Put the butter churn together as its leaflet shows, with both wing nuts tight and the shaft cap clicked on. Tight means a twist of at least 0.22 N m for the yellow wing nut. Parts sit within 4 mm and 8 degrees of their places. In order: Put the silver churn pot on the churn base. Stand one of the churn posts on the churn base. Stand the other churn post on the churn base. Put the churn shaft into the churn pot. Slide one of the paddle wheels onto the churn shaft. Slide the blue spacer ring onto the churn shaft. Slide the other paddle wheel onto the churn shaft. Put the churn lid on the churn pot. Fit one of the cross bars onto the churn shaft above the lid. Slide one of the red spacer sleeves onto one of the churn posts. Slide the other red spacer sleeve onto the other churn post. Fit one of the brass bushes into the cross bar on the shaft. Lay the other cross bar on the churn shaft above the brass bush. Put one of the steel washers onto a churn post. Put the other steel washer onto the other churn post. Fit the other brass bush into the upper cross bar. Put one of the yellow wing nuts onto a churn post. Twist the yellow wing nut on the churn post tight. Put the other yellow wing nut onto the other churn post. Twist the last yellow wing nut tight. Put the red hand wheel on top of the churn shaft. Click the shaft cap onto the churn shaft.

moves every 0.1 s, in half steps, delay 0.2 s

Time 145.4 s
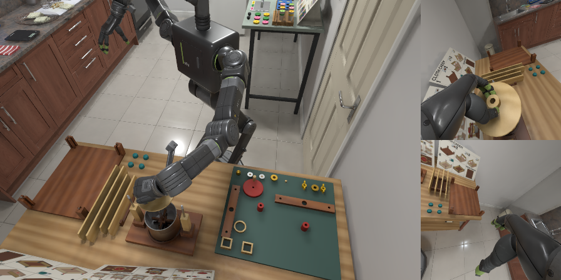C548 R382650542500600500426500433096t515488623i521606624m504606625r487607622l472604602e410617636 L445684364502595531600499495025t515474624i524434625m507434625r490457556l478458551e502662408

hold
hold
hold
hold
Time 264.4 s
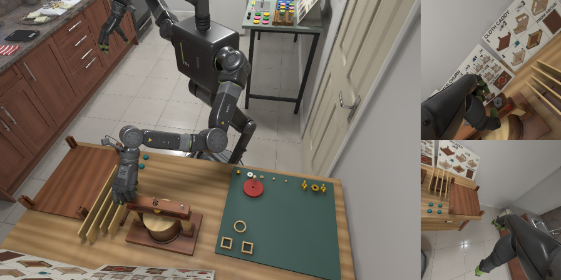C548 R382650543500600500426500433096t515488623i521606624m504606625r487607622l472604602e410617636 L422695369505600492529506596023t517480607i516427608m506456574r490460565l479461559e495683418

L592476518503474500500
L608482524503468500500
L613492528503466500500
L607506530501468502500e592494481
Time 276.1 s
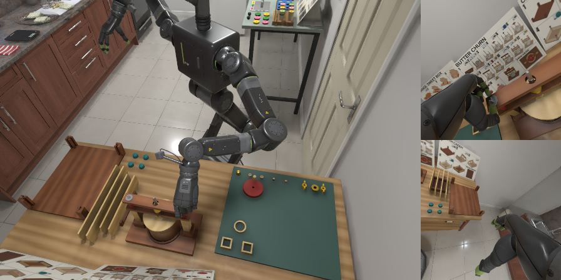C548 R382650543500600500426500433096t515488623i521606624m504606625r487607622l472604602e410617636 L469704358498600497518504598014t518474606i517435608m506455564r490458557l478459552e547671412

Lm500501507l501502503
Lm500500506r500500502l501502503
Lr500500502l500500502
Ll500500502
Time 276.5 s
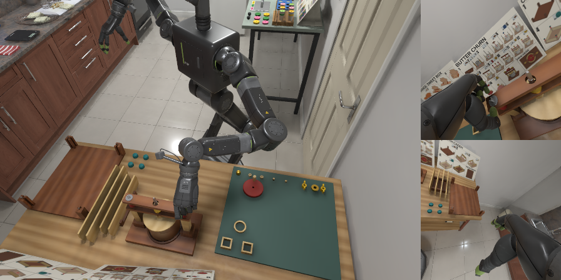C548 R382650543500600500426500433096t515488623i521606624m504606625r487607622l472604602e410617636 L469704358498600497518504598021t517478606i517428608m506457572r490459561l479461556e547671412

Lm500500501r500500502
Lr500500502l500500502
hold
L497494500r500500502
L497480500
L498468501
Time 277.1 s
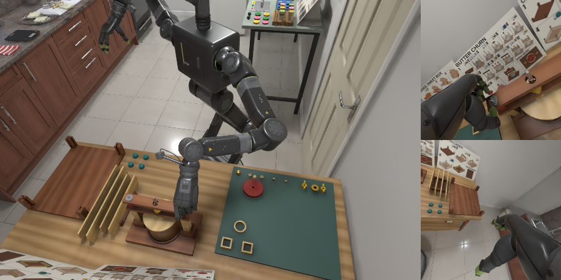C548 R382650543500600500426500433096t515488623i521606624m504606625r487607622l472604602e410617636 L469704358498600497518504598021t517478606i517428608m506456574r490459565l479461559e547671412

L500462500
L500466500
hold
hold
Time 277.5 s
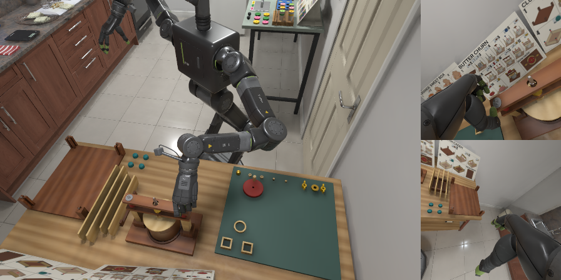C548 R382650543500600500426500433096t515488623i521606624m504606625r487607622l472604602e410617636 L469698358498600496518504598021t517478606i517428608m506456574r490459566l479461559e546670411

hold
L499498498i500500501
Lt501503506i500495508m500500507
Lt502513515i501484516m499493526
Lt502524517i504473515m499468545
Lt499528510i505474507m500444542
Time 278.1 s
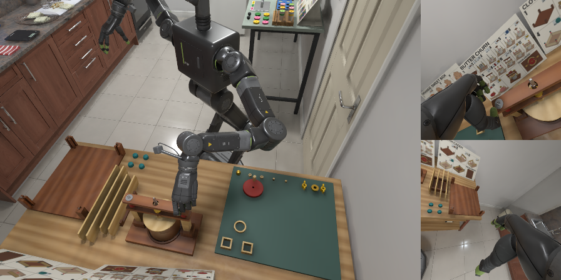C548 R382650543500600500426500433096t515488623i521606624m504606625r487607622l472604602e410617636 L469697358498600497518504598028t518482613i516421617m506457584r490459566l479461559e546670411

Lt497521502i503485501m501450524
Lt497511499i504496500m501467505
Li503498500m501486500
Lt499502500
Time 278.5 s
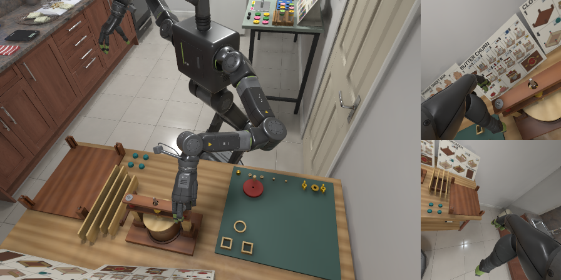C548 R382650543500600500426500433096t515488623i521606624m504606625r487607622l472604602e410617636 L469697358498600497518504598096t516511623i522396625m506398625r490459566l479461559e546670411

Lm500497500
hold
L500494500t500496501i500504501m500503500
L501478502t500491502i500509501m500509500
L507462503t500486501i500512501m500512500
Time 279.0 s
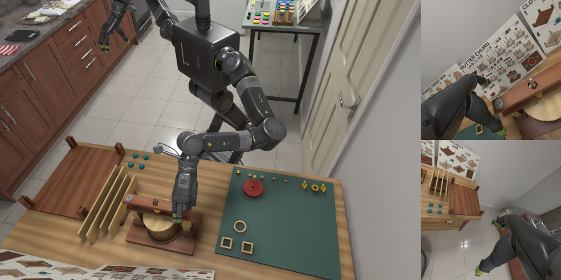C548 R382650543500600500426500433096t515488623i521606624m504606625r487607622l472604602e410617636 L469697358498600497518504598096t515512623i524394624m506394625r490459566l479461559e546670411

L520462508t500487501i500512500m500512500
L539474514i500511500m500512500
L568498523501498502500t500497499i500511500m500512500e582454523
L590516530501498504500t500499498i500511500m500512500
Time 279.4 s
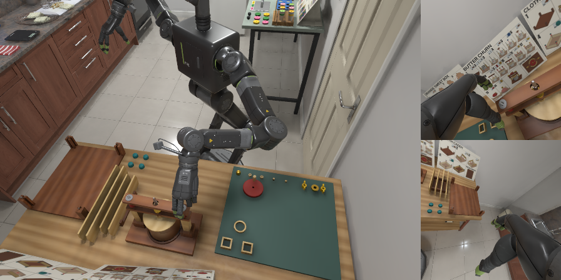C548 R382650542500600500426500433096t515488623i521606624m504606625r487607622l472604602e410617636 L472691359498600496518504598074t515497627i524409626m506408625r490459566l479461559e549667412

L603530535502498503500t500493499i500504500m500505500
L604534536502498503500t500490500i500505500m500505500
L604536536502498503500t500490500m500503500
L601538536502498503500t500498500i500504500m500504500r500500499l500499500
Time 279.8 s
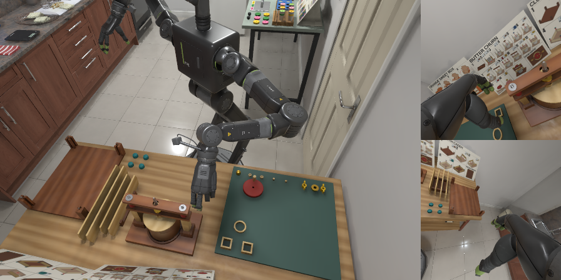C548 R382650542500600500426500433096t515488623i521606624m504606625r487607622l472604602e410617636 L492695365496600497516504599056t515490625i524420626m506420625r490459566l479461559e571648421

L603538535502496503500i500501500m500501500r500501500
L603538535502496503500t500498500l500500501
L603536535502496503500t500495499i500502499m500502499l501500500
L604538536t500499500i500500499m500500499
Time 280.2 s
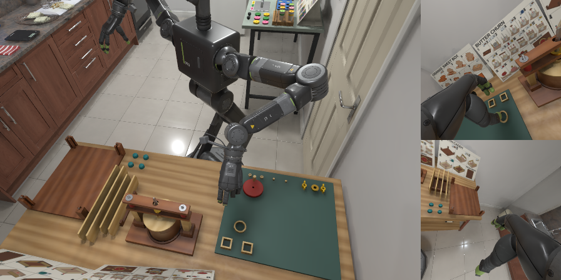C548 R382650543500600500426500433096t515488623i521606624m504606625r487607622l472604602e410617636 L512703373494600497514503599050t515487625i524423626m506423625r490460566l478461559e580621434

L604538536502498503500t500499500m500499500
L605538534502498503500i500499500m500499500
L603538535m500500501l500500501
L603540535501498502500i500500501
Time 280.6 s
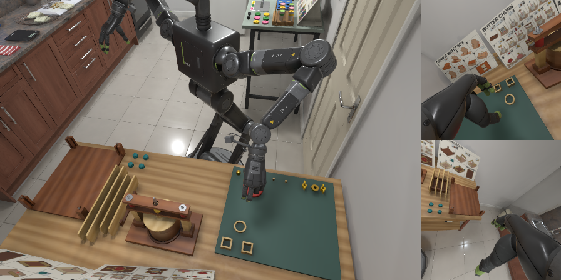C548 R382650543500600500426500433096t515488623i521606624m504606625r487607622l472604602e410617636 L530710379492600498512503599047t515485624i524423625m506423625r490460566l479461559e585613446

L603540535501496502500
L605540534502496503500
L604540536
L603538535501498502500
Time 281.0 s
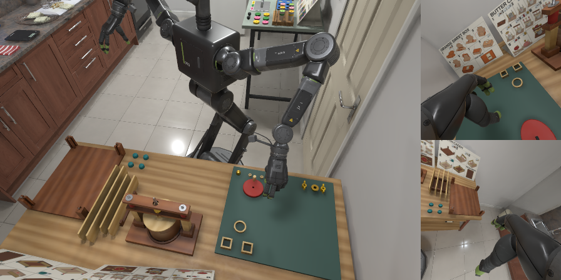C548 R382650543500600500426500433096t515488623i521606624m504606625r487607622l472604602e409617636 L553718387489599499510502599046t515484624i524423626m506423626r490460566l479461560e591615457

L603538535501496502500
L603538535502496503500
L604538536
L603538535501498502500
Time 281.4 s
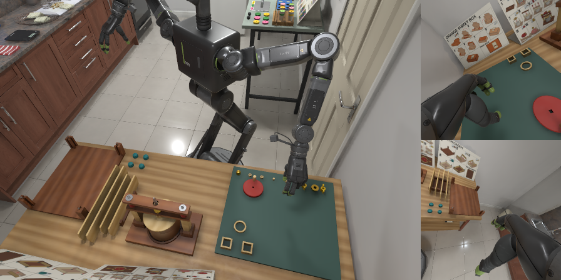C548 R382650543500600500426500433096t515488623i521606624m504606625r487607622l472604602e409617636 L574726394487599499508502600046t515484624i524423626m506423626r490460566l479461560e597621467

L601538536501496502500
L600538534501496502500
L594536532501498502500
L580536527501498502500
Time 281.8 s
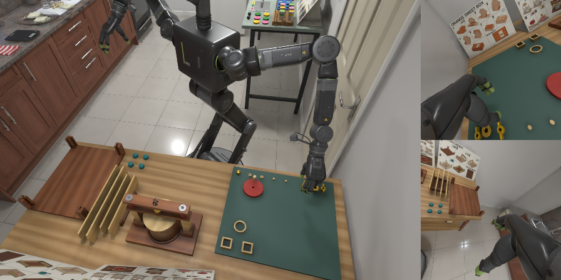C548 R382650543500600500426500433096t515488623i521606624m504606625r487607622l472604602e409617636 L594734401485599500506501600046t515484624i524423626m506423626r490460566l479461560e600627473

L552536517
L526532509
L507518503
hold
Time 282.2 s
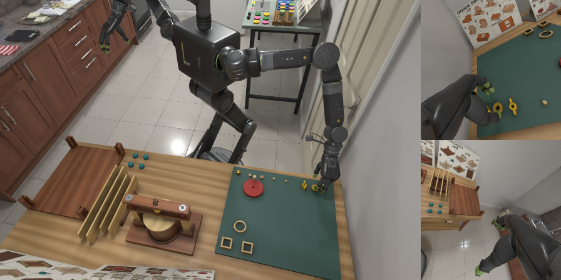C548 R382650543500600500426500433096t515488623i521606624m504606625r487607622l472604602e409617636 L606741405484599500506501600046t515484624i524423626m506423626r490460566l479461560e602635475

hold
hold
hold
hold
hold
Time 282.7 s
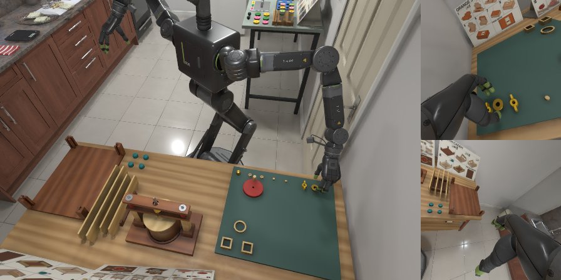C548 R382650543500600500426500433096t515488623i521606624m504606625r487607622l472604602e409617636 L607742406484599500505501600046t515484624i524423626m506423626r490460566l479461560e602635475

L497496500
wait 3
L499508498
L499518498503500500500
L496530498
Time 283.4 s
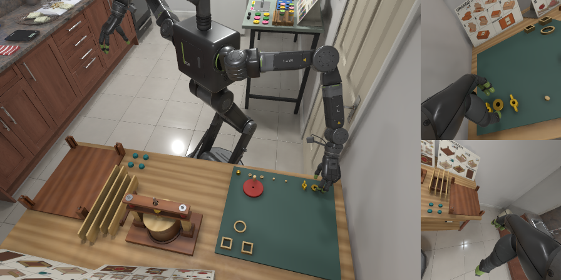C548 R382650543500600500426500433096t515488623i521606624m504606625r487607622l472604602e409617636 L606742406484599500505501600046t515484624i524423626m506423626r490460566l479461560e602635474

L496534498
L497532500
L497524500
L500512500
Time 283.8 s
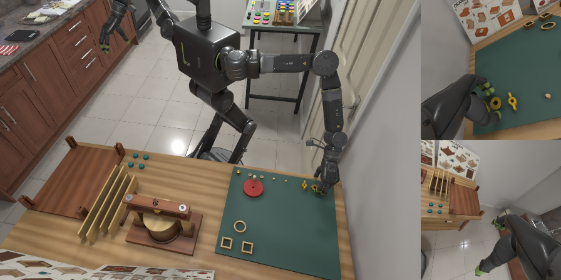C548 R382650543500600500426500433096t515488623i521606624m504606625r487607622l472604602e409617636 L606748405484599501505500600046t515484624i524423626m506423626r490460566l479461560e602641473

hold
L497498500
hold
hold
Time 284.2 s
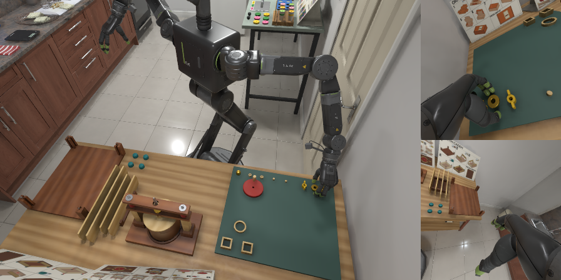C548 R382650543500600500426500433096t515488623i521606624m504606625r487607622l472604602e409617636 L607751405484599501505499600046t515484624i524423626m506423626r490460566l479461560e602643472

Lt500494500i500506500m500506500
Lt500489500i500512500m500512500
Lt500488500i500513500m500513500
Lt500489500m500511500
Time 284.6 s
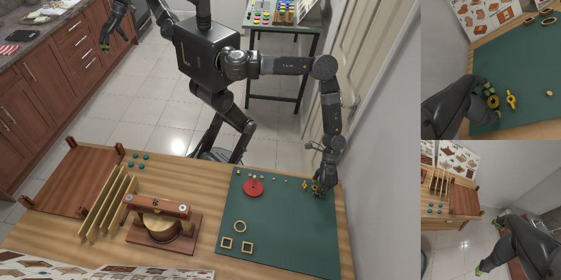C548 R382650543500600500426500433096t515488623i521606624m504606625r487607622l472604602e409617636 L606751405484599501505500600036t515479625i524429626m506428626r490460566l479461560e602643472

Lt500499499i500502499m500502499
Lt500495498i499503499m500503498l500500499
Lt501489497i499506498m500505497r500500497l500500497
Lt501484496i499507498m500506497
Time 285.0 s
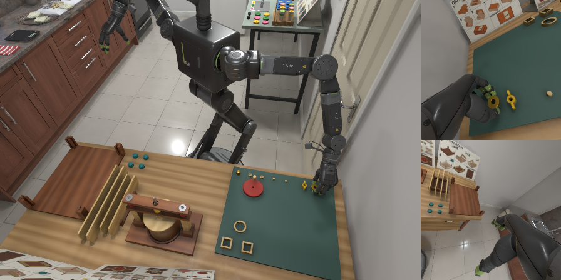C548 R382650543500600500426500433096t515488623i521606624m504606625r487607622l472604602e409617636 L606751405484599501505499600027t515476624i524434626m506434626r490460566l479461560e602643472

Lr500500497l501500497
Li499508498m500507497r500500497l501499497
hold
Lm499507498r500500497l500500498
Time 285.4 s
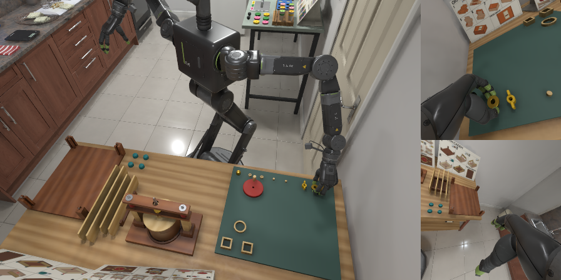C548 R382650543500600500426500433096t515488623i521606624m504606625r487607622l472604602e409617636 L606751405484599501505499600024t515474624i524435625m507435625r491460562l479461556e602643472

Lr500500497l500500498
L498494501
L498476501r499499498l500499498
L497456500
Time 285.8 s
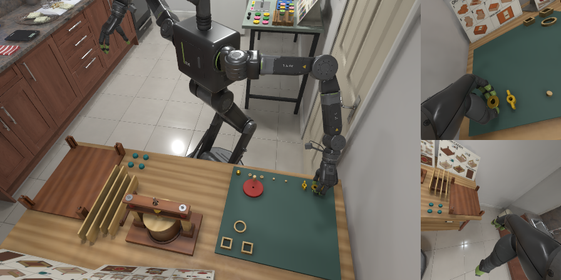C548 R382650543500600500426500433096t515488623i521606624m504606625r487607622l472604602e409617636 L606751405484599501505500600024t515474624i524435625m506435625r491460559l479460553e602642472

L490438500
L478432501t502485497r500499499l500499499
L450438501500502500500
L422448501500504500500
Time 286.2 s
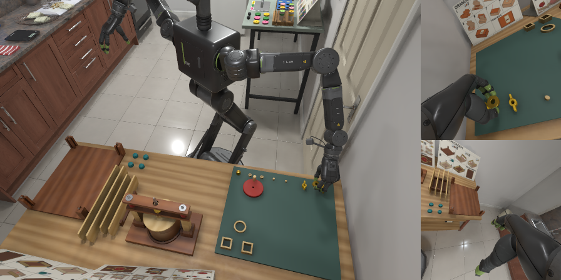C548 R382650543500600500426500433096t515488623i521606624m504606625r487607622l472604602e409617636 L604739405484599501506499600024t515474624i524435625m506435625r490459557l478459552e601633474

L398456501500504500500r500499499l500500499
L388458498500504500500
L383460497500506500500
L381460494498506501500r499498499
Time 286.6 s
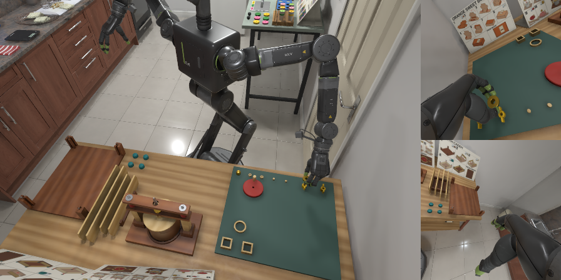C548 R382650543500600500426500433096t515488623i521606624m504606625r487607622l472604602e409617636 L588732406485599502508500600024t515474625i524435626m506435625r490458556l478458551e599624476

L382458493498506501500
L383458490
L381460488500506500500
L382460486500506500500e483478456
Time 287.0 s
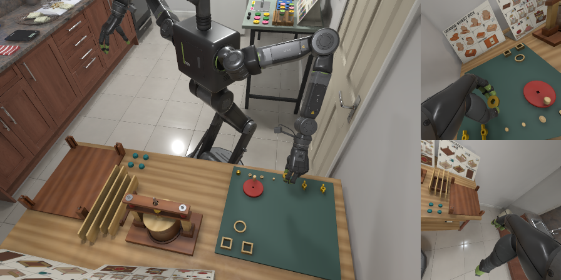C548 R382650543500600500426500433096t515488623i521606624m504606625r487607622l472604602e409617636 L565724404485599501511500599024t515474625i524435626m506435625r489457556l478458551e598619474

L382460483501506502500e479478446
L384460482501506502500
L385458479500506500500
L385458476500506500500
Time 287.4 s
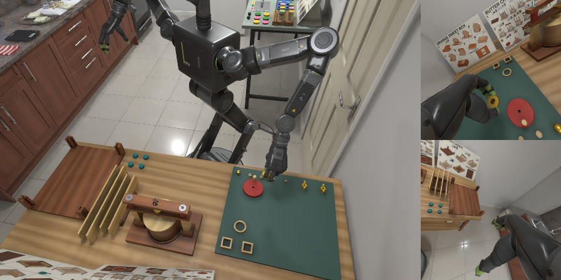C548 R382650543500600500426500433096t515488623i521606624m504606625r487607622l472604602e409617636 L542717401485599503515500599024t515474625i524435626m506435625r489457556l478458551e594615463

L385460473
L384460472500504500500
L385458469498506501500
L386458468498506501500
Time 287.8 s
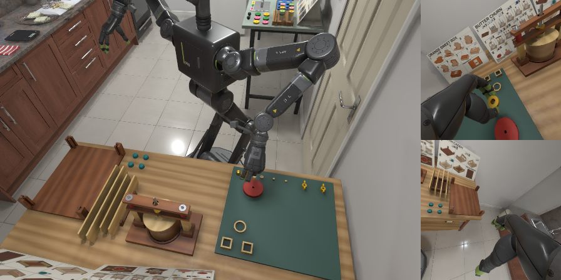C548 R382650543500600500426500433096t515488623i521606624m504606625r487607622l472604602e410617636 L520709396485599503518500598024t515474625i524435626m506435625r489457556l478458551e588616450

L387458465498506501500
L387458462500506500500
L388460459500506500500
L389460458
